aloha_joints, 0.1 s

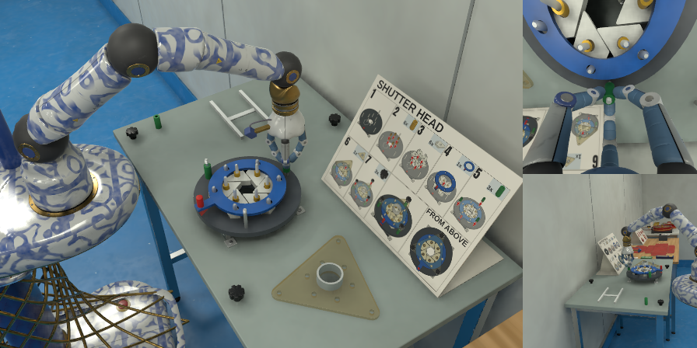R joints 30 44 34 84 -28 61 -58, 588 -76 95, 0 -2 -100, 36 93 -2, 12, tips 0 -16 146, 13 6 146, -11 6 146. Torso joints 533. Base. Camera 278 -1025 994, 18 70 -69, 96 -29 -4
[0.520, 0.763, 0.602, 1.464, -0.490, 1.062, -1.004, 0.09, 0.000, -0.016, 0.146, 0.013, 0.006, 0.146, -0.011, 0.006, 0.146, 0.533, 0.000, 0.000, 0.000]

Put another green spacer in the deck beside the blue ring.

[0.520, 0.779, 0.600, 1.474, -0.505, 1.037, -0.994, 0.00, 0.000, -0.010, 0.143, 0.007, 0.002, 0.143, -0.005, 0.001, 0.142, 0.533, 0.000, 0.000, 0.000]
